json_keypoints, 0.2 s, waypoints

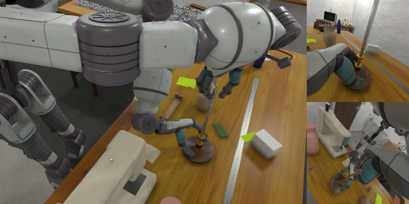R 744 -7 1111, 0 2 -100, -98 -17 0, 24, tips 21 37 153, 28 75 154, 7 87 157. L 733 -8 818, 68 -26 -69, -48 -86 -15, 65, tips 20 -14 153, 30 -100 155, 6 -99 154. Base. Camera 656 -584 1602, -14 70 -70, 97 22 3
{"right": {"points": [744.0, -10.1, 1231.2, 765.5, -3.3, 1111.3, 722.2, -10.9, 1111.1], "thumb": [21.2, 36.6, 153.2], "index": [28.2, 75.3, 153.6], "middle": [6.8, 86.5, 156.9]}, "left": {"points": [650.8, 22.6, 900.7, 712.3, -44.7, 811.8, 752.9, 28.8, 824.9], "thumb": [20.1, -14.0, 152.9], "index": [30.1, -99.7, 155.0], "middle": [6.2, -99.0, 154.2]}, "base": [0.0, 0.0, 0.000]}

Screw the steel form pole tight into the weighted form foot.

{"right": {"points": [746.2, -7.0, 1232.2, 765.5, 3.9, 1112.1, 725.5, -17.0, 1112.3], "index": [28.2, 77.3, 154.6], "middle": [6.8, 85.5, 156.9]}, "left": {"points": [651.9, 24.8, 895.3, 713.1, -42.1, 806.3, 753.3, 29.9, 818.9], "thumb": [13.1, -17.0, 152.9], "index": [30.0, -100.0, 155.0], "middle": [4.8, -99.2, 155.6]}, "base": [-0.1, -0.1, 0.000]}
